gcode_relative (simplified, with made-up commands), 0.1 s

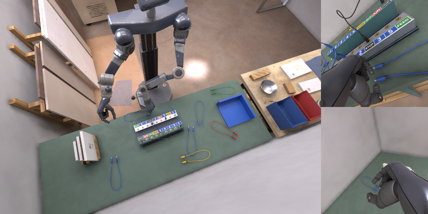R 558 -434 1277, 73 22 -65, 29 -96 1, 14, tips 15 26 124, 15 67 125, 7 44 74, -10 40 66, -21 39 60. L 433 -182 886, 0 -1 -100, -99 -13 0, 15, tips 17 -26 107, 17 -68 108, 6 -43 75, -10 -40 66, -21 -39 60. Base. Camera 875 -243 2131, -32 13 -94, 34 94 1

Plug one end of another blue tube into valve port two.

T1 G91 G1 X0.0 Y0.0 Z0.0 A0.0 B0.0 C0.0 S13.9
T2 G91 G1 X0.5 Y1.2 Z-3.5 A-0.1 B0.0 C3.5 S15.0
